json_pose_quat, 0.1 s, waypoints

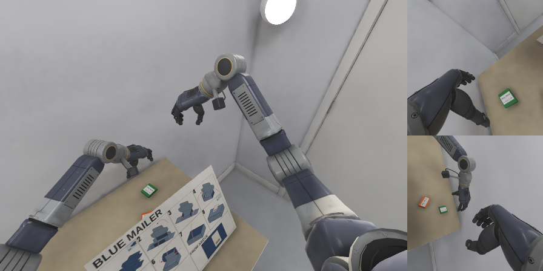R 616 -101 1255, 25 -3 -97, 29 96 4, 45, tips 15 17 125, 21 77 125, 4 77 125, -12 77 122, -27 80 109. L 653 115 1036, 19 15 -97, -66 75 -1, 96, tips 15 12 123, 21 -105 125, 4 -104 125, -13 -105 122, -28 -101 104. Base. Camera 119 -22 1592, 75 -20 -63, -26 -97 0
{"right": {"position": [0.616, -0.101, 1.255], "rotation": [0.129, 0.147, 0.981, 0.004], "gripper": 0.045, "thumb": [0.015, 0.017, 0.125], "index": [0.021, 0.077, 0.125], "middle": [0.004, 0.077, 0.125], "ring": [-0.012, 0.077, 0.122], "little": [-0.027, 0.080, 0.109]}, "left": {"position": [0.653, 0.115, 1.036], "rotation": [0.116, -0.349, 0.929, 0.038], "gripper": 0.096, "thumb": [0.015, 0.012, 0.123], "index": [0.021, -0.105, 0.125], "middle": [0.004, -0.104, 0.125], "ring": [-0.013, -0.105, 0.122], "little": [-0.028, -0.101, 0.104]}, "base": [0.000, 0.000, 0.000]}

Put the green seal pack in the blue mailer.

{"right": {"position": [0.615, -0.101, 1.255], "rotation": [0.132, 0.146, 0.980, 0.003], "thumb": [0.015, 0.016, 0.124], "middle": [0.004, 0.076, 0.126], "little": [-0.027, 0.079, 0.109]}, "left": {"position": [0.651, 0.114, 0.950], "rotation": [0.114, -0.348, 0.930, 0.038], "gripper": 0.095, "thumb": [0.015, 0.011, 0.123], "index": [0.021, -0.104, 0.125], "ring": [-0.013, -0.105, 0.121], "little": [-0.029, -0.104, 0.102]}}
